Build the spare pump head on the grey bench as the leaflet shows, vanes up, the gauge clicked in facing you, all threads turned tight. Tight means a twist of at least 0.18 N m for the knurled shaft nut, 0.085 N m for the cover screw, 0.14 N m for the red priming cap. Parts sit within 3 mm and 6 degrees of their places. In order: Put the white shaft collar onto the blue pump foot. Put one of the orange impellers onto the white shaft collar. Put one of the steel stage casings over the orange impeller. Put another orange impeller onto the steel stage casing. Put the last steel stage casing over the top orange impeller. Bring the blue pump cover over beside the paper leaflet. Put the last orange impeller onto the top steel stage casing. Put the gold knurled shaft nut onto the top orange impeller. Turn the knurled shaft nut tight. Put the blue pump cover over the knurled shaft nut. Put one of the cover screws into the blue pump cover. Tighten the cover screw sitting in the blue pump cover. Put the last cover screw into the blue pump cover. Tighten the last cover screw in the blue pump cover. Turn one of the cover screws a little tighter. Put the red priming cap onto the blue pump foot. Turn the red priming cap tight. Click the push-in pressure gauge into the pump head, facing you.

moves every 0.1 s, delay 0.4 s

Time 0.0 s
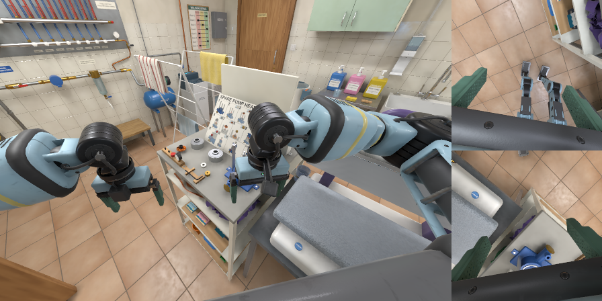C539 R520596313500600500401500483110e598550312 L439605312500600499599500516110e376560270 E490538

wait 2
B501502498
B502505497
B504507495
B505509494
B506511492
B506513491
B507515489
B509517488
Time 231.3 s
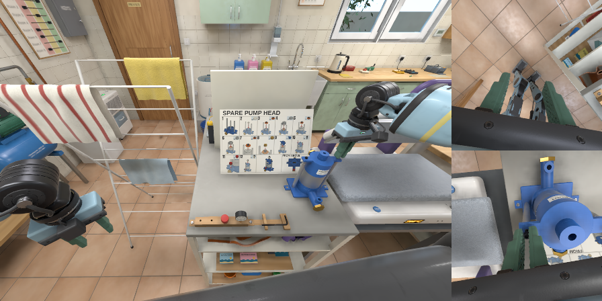C541 R604600354501600500401501485008e633548281 L416614292500600500580500560048e359562240 E492540

hold
R499501500500524500500
R499501500500549500500
R499501500500558500500
R499501500500558501500e500497500
R499501500500559501500
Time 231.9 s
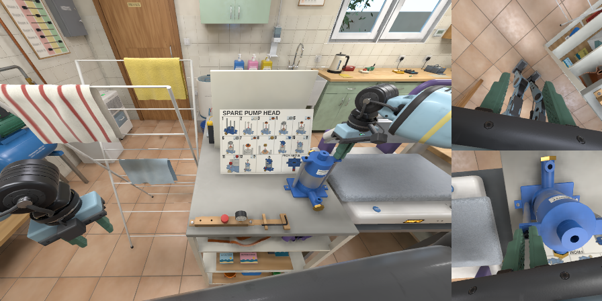C541 R603600354500600500400500498008e633548282 L416614292500600500580500560048e359562241 E492540

R499501500500559500500
R499501499499558500500
R499501499500558501500
R500501499500558501500e501498499
R500501499499558500500
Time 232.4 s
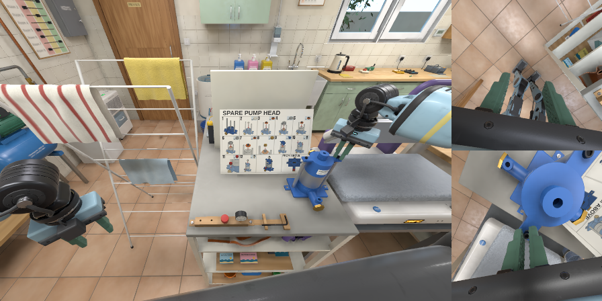C541 R603600354500600500444500583008e633548281 L416614292500600500580500560048e359562240 E492540

R500501499499558500500
R500501499499559500500
R499501498500558500500
R499501498500558500500e500498500
R499501498499558501500
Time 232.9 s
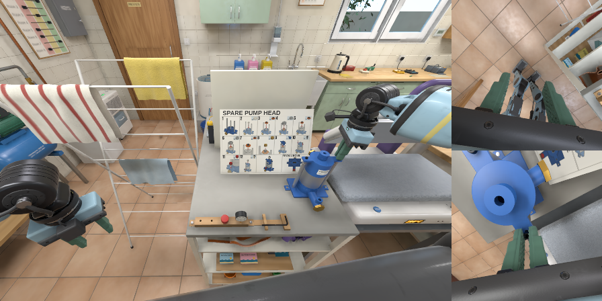C541 R603600354500600500557500582008e633548281 L416614292500600500580500560048e359562240 E492540

R499501498499558501500
R499501498499558501500
R499501498499558501500e500498500
R498501498499559501500
R498501498499558500500
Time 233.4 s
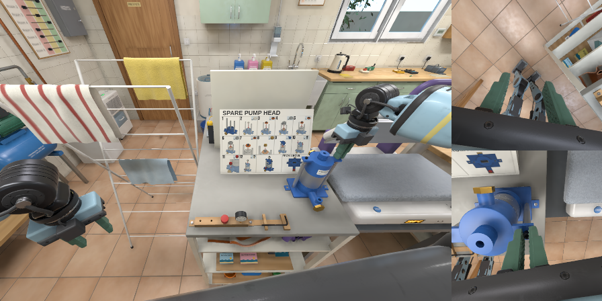C541 R604600354500600501599500486008e633547281 L416614292500600500580500560048e359562240 E492540

R498501498499558500500
R498501498499558501500
R498501498500558501500e500497500
R498501499500558501500
R498501499499558501500
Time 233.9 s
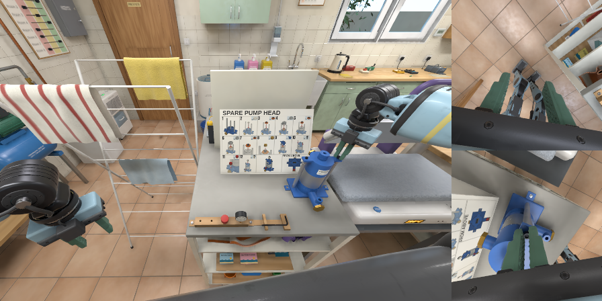C541 R604600354501600501532500405008e633547281 L416614292500600500580500560048e359562240 E492540

R498501499499550501510
R498501499499509500500
R498501500500465500500
R500500500500445501500e500498499
R501500500500442500500
